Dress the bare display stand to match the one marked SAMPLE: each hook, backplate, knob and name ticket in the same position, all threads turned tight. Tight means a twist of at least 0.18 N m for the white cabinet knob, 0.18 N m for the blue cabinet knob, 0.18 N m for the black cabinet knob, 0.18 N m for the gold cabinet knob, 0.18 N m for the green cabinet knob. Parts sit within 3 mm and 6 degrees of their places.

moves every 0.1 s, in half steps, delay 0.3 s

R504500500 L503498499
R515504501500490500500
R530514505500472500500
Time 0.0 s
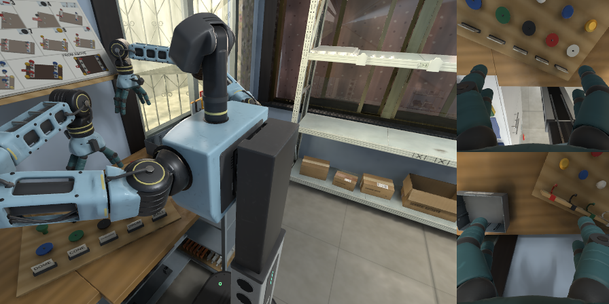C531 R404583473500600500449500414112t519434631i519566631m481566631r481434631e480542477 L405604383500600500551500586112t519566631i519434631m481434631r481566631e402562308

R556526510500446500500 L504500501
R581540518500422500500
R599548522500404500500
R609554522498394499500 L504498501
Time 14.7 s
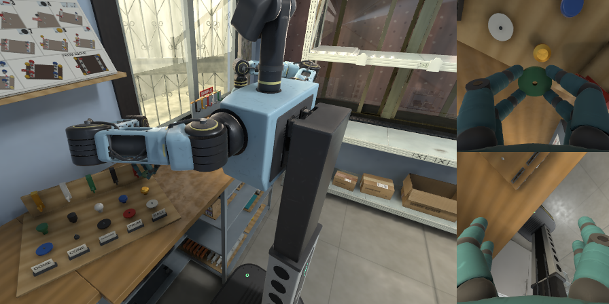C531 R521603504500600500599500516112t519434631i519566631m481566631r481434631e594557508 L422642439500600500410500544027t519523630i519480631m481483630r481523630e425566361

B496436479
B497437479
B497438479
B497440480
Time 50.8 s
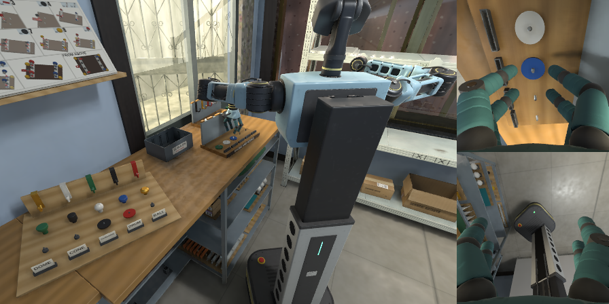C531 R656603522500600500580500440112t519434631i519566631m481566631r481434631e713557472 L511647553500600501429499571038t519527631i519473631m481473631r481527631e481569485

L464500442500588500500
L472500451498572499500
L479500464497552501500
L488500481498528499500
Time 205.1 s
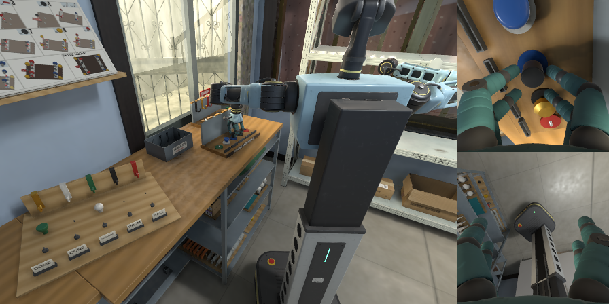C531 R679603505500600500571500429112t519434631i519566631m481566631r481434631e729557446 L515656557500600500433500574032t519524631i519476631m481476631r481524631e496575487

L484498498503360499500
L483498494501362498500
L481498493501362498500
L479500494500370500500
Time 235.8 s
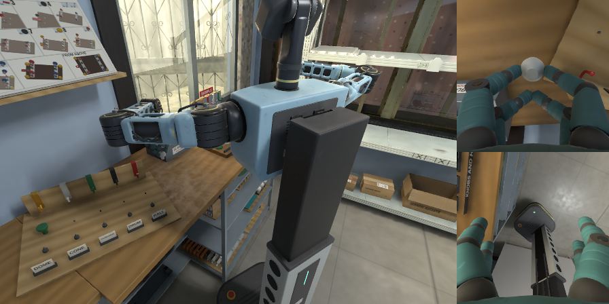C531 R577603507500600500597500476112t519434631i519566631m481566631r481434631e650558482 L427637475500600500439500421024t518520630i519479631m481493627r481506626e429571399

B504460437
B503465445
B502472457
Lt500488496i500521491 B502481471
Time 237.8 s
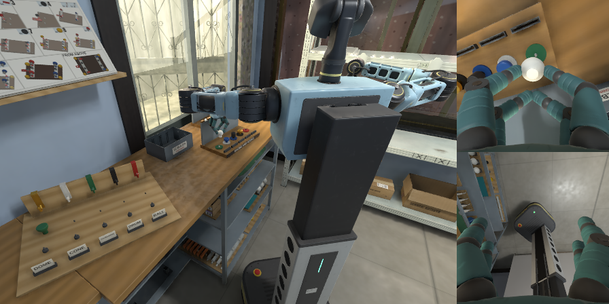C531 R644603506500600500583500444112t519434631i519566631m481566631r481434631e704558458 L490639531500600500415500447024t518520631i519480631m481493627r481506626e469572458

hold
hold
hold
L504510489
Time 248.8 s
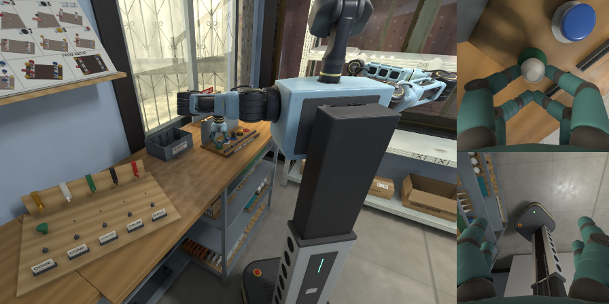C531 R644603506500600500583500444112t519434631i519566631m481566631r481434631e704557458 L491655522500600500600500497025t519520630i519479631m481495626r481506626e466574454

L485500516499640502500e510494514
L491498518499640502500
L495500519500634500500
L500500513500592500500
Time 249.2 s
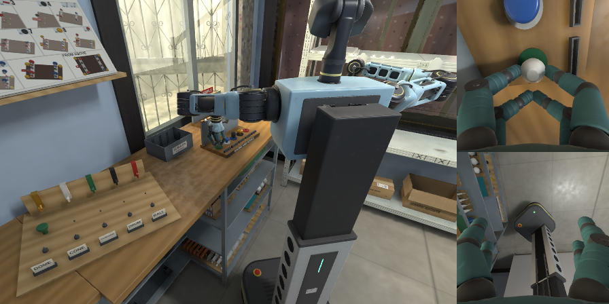C531 R644603506500600500583500444112t519434631i519566631m481566631r481434631e704557458 L488655524500600500561500421025t519521630i519479631m481495626r481506626e466574454

L500500506502546501500
hold
hold
hold
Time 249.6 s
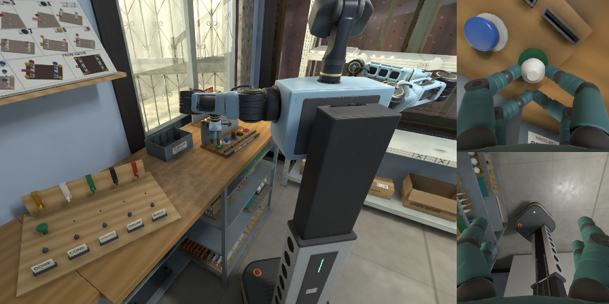C531 R644603506500600500583500444112t519434631i519566631m481566631r481434631e704558458 L487655527500600500494500400025t519521630i519479631m481495626r481506626e468574457

L501500498500498500500t500487496i501521492m500508496r500492496
L501500498500496500500t500495499i500507498m500503499r500497499
L501500496500490500500t500501500i500499500m500499500r500501500
L504500495500480500500t500503500i500497500m500497500r500503500
L508500490500442500500t500504500i500496500m500496500r500504500
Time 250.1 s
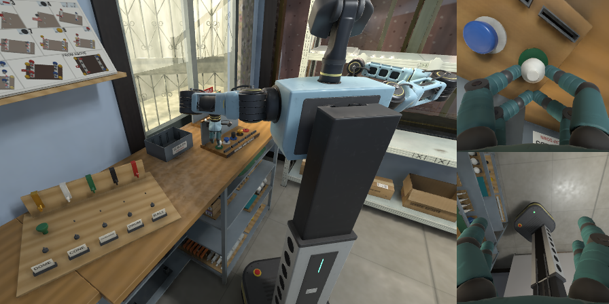C531 R645603506500600500583500444112t519434631i519566631m481566631r481434631e704557458 L487655527500600500491500400025t519521631i519479631m481494626r481506626e468574457

L509500486500400500500
L511498483500372500500i500499500m500496501r500504501
L511498483500364500500t500499500m500489503r500510503
L512498485502362501500t500499500m500488503r500512503e497496497
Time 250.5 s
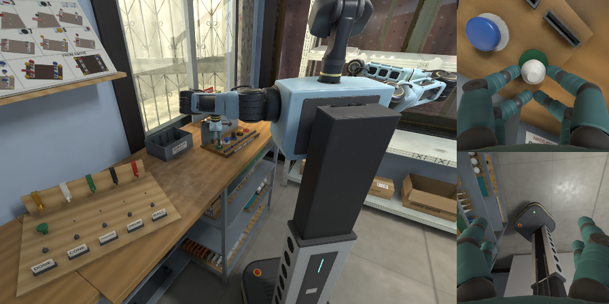C531 R644603506500600500583500444112t519434631i519566631m481566631r481434631e704558458 L487655527500600500506500400032t519524631i519476631m481492627r481509627e468574457

L513498488502360501500m500489503r500511503
L514498492503360499500m500493502r500507502
L517500496501360498500m500495501r500504501
L518500498501360498500r500503501
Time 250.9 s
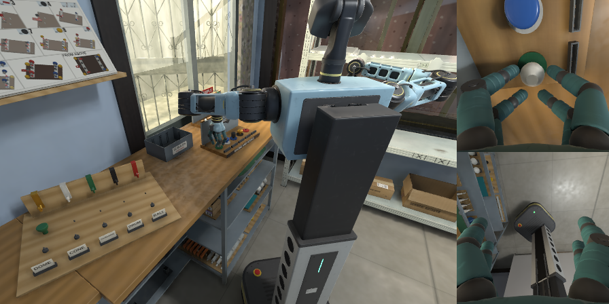C531 R645603506500600500583500444112t519434631i519566631m481566631r481434631e704558458 L489655524499600500577500436034t519525631i519475631m481483629r481517629e467574456

L516498502500362500500
L513498505500362500500
L512498509500362500500e510504512
L511500511500360500500e511502515
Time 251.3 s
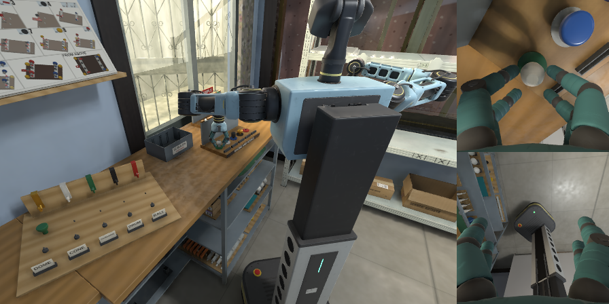C531 R645603506500600500583500444112t519434631i519566631m481566631r481434631e704557458 L492655524500600500598500519034t519525631i519475631m481476631r481524631e467575455

L508500514500360500500e512504513
L503500514502360501500e512506513
L501498513502362501500e510504512
L497498514502362501500
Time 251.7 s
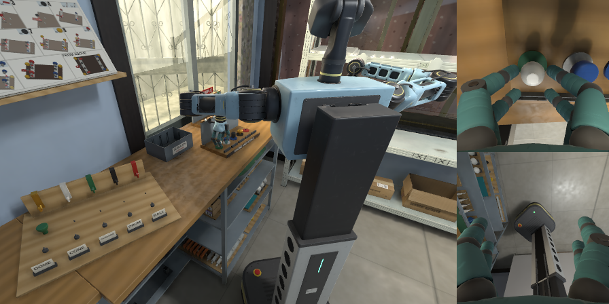C531 R645603506500600500583500444112t519434631i519566631m481566631r481434631e704558458 L494655525500600500549500587034t519525631i519475631m481475631r481525631e468576457

L493498512501362498500
L489498511501362498500
L488500508500362500500
L485500505500360500500
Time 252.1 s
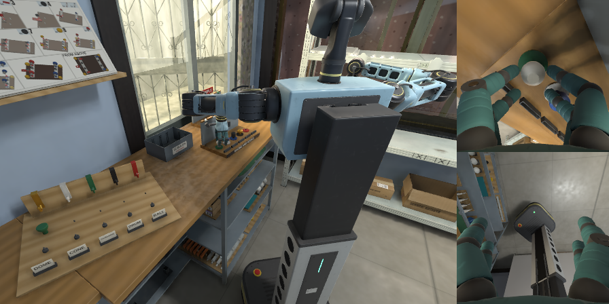C531 R645603506500600500583500444112t519434631i519566631m481566631r481434631e704558458 L495655528499600500465500594034t519525631i519475631m481475631r481525631e470576459

L484500503500360500500
L482498497500360500500
L482498496500362500500
L481498495502362501500e496498494
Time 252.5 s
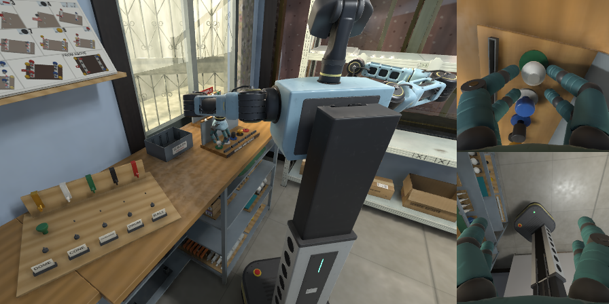C531 R645603506500600500583500444112t519434631i519566631m481566631r481434631e704558458 L493655530500600500406500534034t519525631i519475631m481475631r481525631e471578460

L481500495502370501500e496496494
L485500494500410500500
L493498495500454500500
L497498497
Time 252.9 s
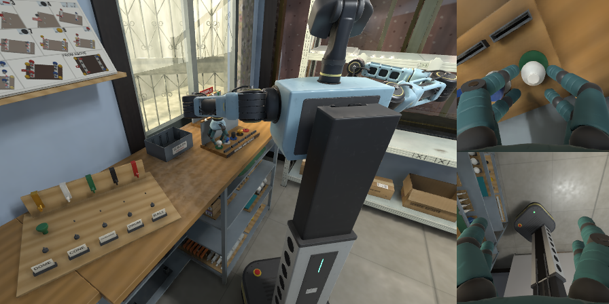C531 R645603506500600500583500444112t519434631i519566631m481566631r481434631e704558458 L489655530500600500414500450034t519525631i519475631m481475631r481525631e470578459

hold
hold
Lt500495500i500505500m500504500r500495500
hold
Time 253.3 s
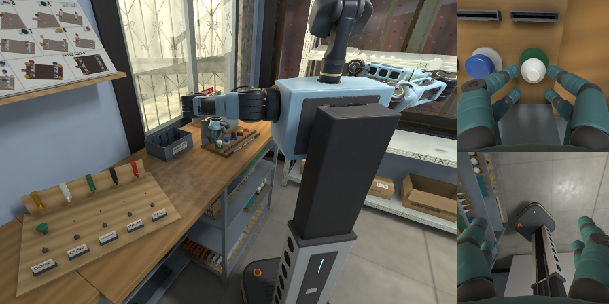C531 R644603506500600500583500444112t519434631i519566631m481566631r481434631e704558458 L488655530499600500441500420034t519525631i519475631m481475631r481525631e470578458

Li500505500m500504500r500495500
Lt500501500i500499500m500504500r500495500
Lm500504501
Lt500495499i500507498m500504499r500495498
Lt500488496i500518494m500513495r500486494
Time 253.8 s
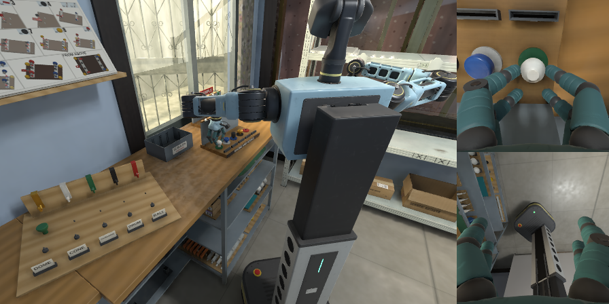C531 R644603506500600500583500444112t519434631i519566631m481566631r481434631e704558458 L487655530499600500441500420029t519522631i519477631m481478631r481521631e470578458

Lt500482494i500526490m500521490r500478490
L503500499501508498500t500482493i500527489m500520490r500480490
L507500505500550500500t500482494i500527489m500513494r500487494
L512500507500596500500t500482493
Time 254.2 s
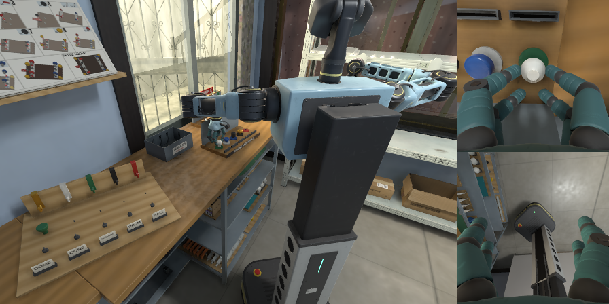C531 R645603506500600500583500444112t519434631i519566631m481566631r481434631e704558458 L487655530499600500440500420027t519522631i519478631m481484630r481514629e470578458

L518500509500628500500
L523500507500638500500
L523500500500640500500
L523500496500642500500
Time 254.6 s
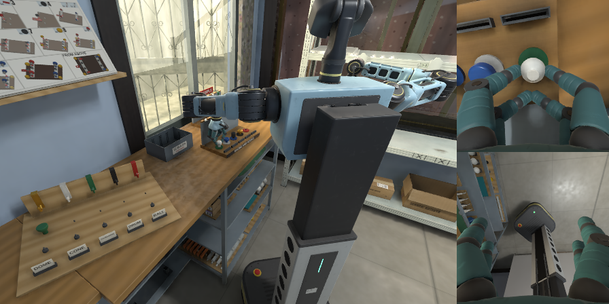C531 R644603506500600500583500444112t519434631i519566631m481566631r481434631e704557458 L488655531500600500421500438025t519521630i519479631m481493626r481504626e471578459

L522500491500642500500
L520500486502642501500
L517500483502640501500e494488498
L514500480500640500500e493490495
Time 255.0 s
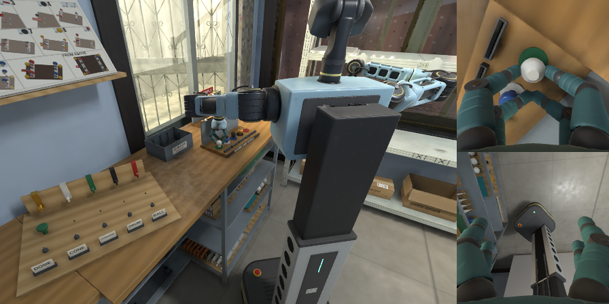C531 R644603506500600500583500444112t519434631i519566631m481566631r481434631e704558458 L492655532500600500402500520025t519521630i519479631m481493626r481504626e472578461

L509500476500640500500e490490492
L503500475500640500500
L498500476500640500500
L494500476500640500500
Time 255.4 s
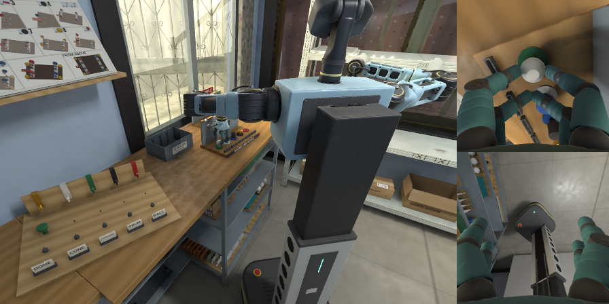C531 R645603506500600500583500444112t519434631i519566631m481566631r481434631e704558458 L496655529500600500454500589025t519521630i519479631m481493626r481504626e471577460

L489500479500642500500
L484500481500642500500
L482500485500642500500
L478500490500640500500
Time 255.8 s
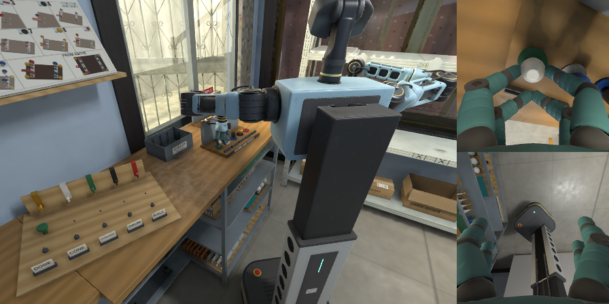C531 R645603506500600500583500444112t519434631i519566631m481566631r481434631e704558458 L496655525500600500539500592025t519520630i519479631m481493626r481504626e469576458

L477500493500640500500
L477500500500640500500e498492499
L479500505500642500500
L479500509500642500500
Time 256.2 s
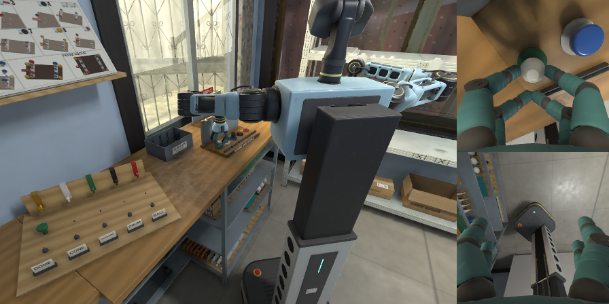C531 R645603506500600500583500444112t519434631i519566631m481566631r481434631e704558458 L493655522500600500596500529025t519520630i519479631m481493626r481504626e466575455

L482500513499642502500t500483494i500528488
L487500517499642502500
L490500520500640500500
L495500519500632500500
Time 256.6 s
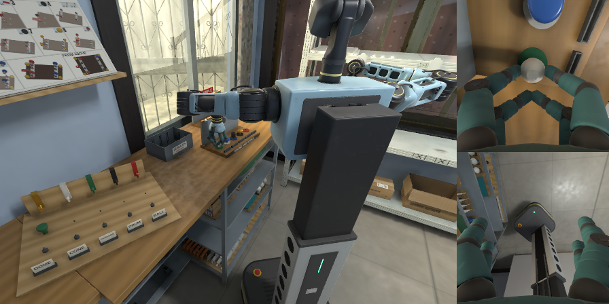C531 R644603506500600500583500444112t519434631i519566631m481566631r481434631e704557458 L489655523500600500583500444025t519520630i519479631m481493626r481504626e466574454

L500500513500592500500
hold
L502500501500514500500
hold
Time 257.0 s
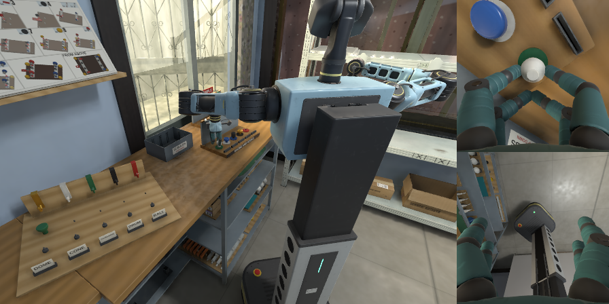C531 R644603506500600500583500444112t519434631i519566631m481566631r481434631e704557458 L486655526500600500511500401025t519521630i519479631m481493626r481504626e468574457

hold
L501500498500498500500t500487496i500521492m500508496r500492496
L501500496500494500500t500495499i500507498m500503499r500497499
L503500497500490500500t500501500i500499500m500499500r500501500
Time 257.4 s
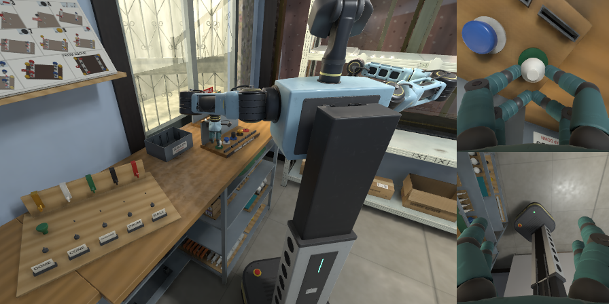C531 R644603506500600500583500444112t519434631i519566631m481566631r481434631e704557458 L486655527500600500490500400025t519521630i519479631m481493626r481504626e468574457

L506500496500480500500t500503500i500497500m500497500r500503500
L508500490500442500500t500504500i500496500m500496500r500504500
L509500486500400500500e496494494
L509498482500372500500i500499500
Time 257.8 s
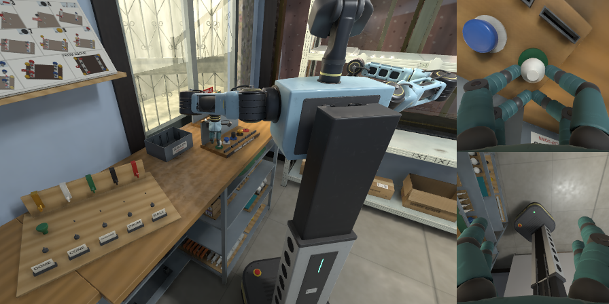C531 R644603506500600500583500444112t519434631i519566631m481566631r481434631e704557458 L487655527500600500495500400029t519522631i519478631m481492627r481506627e468574457

L511498483500364500500t500499500m500491502r500511503
L512500485500362500500t500499500m500489503r500513503
L513500488500360500500m500489503r500513503
L514498492500360500500r500509502
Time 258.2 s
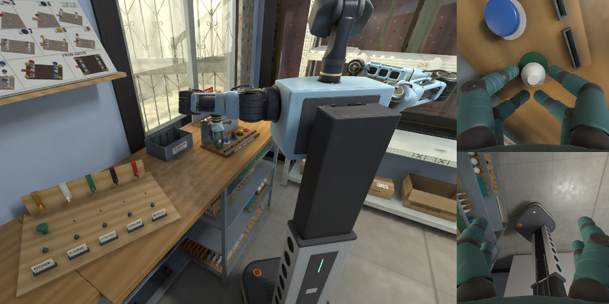C531 R645603506500600500583500444112t519434631i519566631m481566631r481434631e704557458 L488655525500600500553500415035t519526631i519475631m481488627r481509627e467574456

L517498496500360500500m500496501
L518498498500362500500m500497501r500503501e505500508
L516500502500362500500
L513500505502360501500
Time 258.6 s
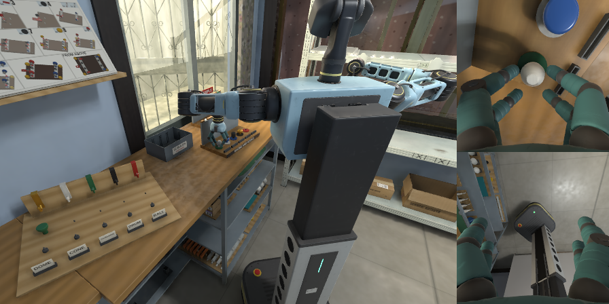C531 R644603506500600500583500444112t519434631i519566631m481566631r481434631e704557458 L491655524500600500599500486034t519525631i519475631m481477630r481523630e467575455

L512498509502360501500
L511498511500360500500
L508500514500360500500
L503500514500360500500
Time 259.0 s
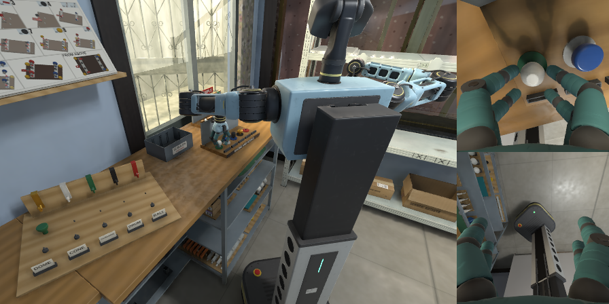C531 R645603506500600500583500444112t519434631i519566631m481566631r481434631e704558458 L494655524500600500575500567034t519525631i519475631m481475631r481524631e468575456

L499500515502362501500e510500512
L497498514502362501500
L493498512502362501500
L490498509501360498500
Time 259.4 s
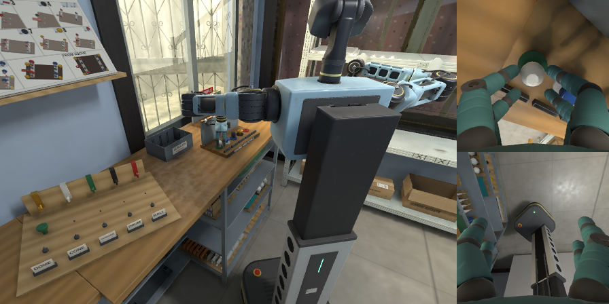C531 R645603506500600500583500444112t519434631i519566631m481566631r481434631e704558458 L495656527500600500497500600034t519525631i519475631m481475631r481524631e470577458

L486498508501360498500
L485498505500360500500
L484500503500362500500
L484500498500362500500
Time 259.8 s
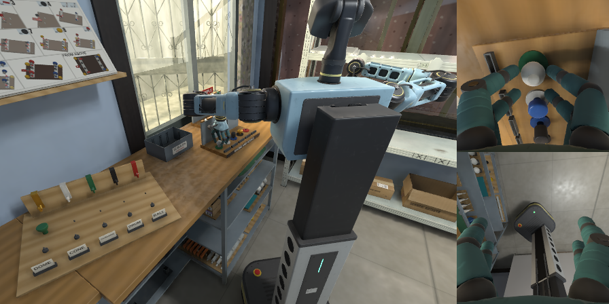C531 R645603506500600500583500444112t519434631i519566631m481566631r481434631e704558458 L493655530500600500421500562034t519525631i519475631m481475631r481524631e471577460

L482498496502362501500
L481498495502360501500
L481498495500368500500e498500495
L485500494501410498500e498496499
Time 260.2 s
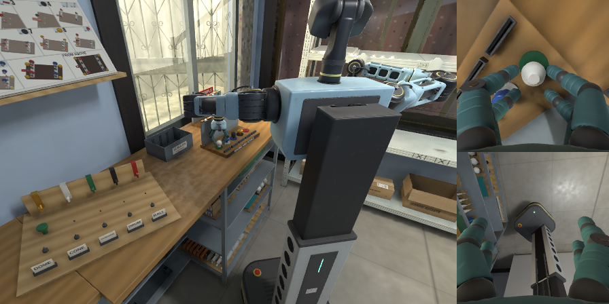C531 R645603506500600500583500444112t519434631i519566631m481566631r481434631e704558458 L491656530500600500402500480034t519525631i519475631m481475631r481524631e471578460

L493500495500456500500
hold
L501498498500498500500
hold
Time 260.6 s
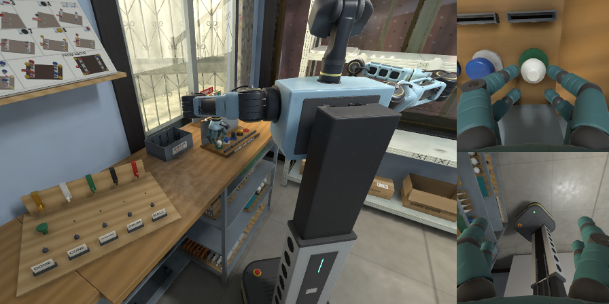C531 R644603506500600500583500444112t519434631i519566631m481566631r481434631e704557458 L488655530500600500438500421034t519525631i519475631m481475631r481524631e470578458

Lt500496500i500505500m500505500r500496500
hold
Lt500498500i500505500r500496500
Lt500501500i500501500m500505500r500496500
Lt500497499i500505498m500503499r500497499
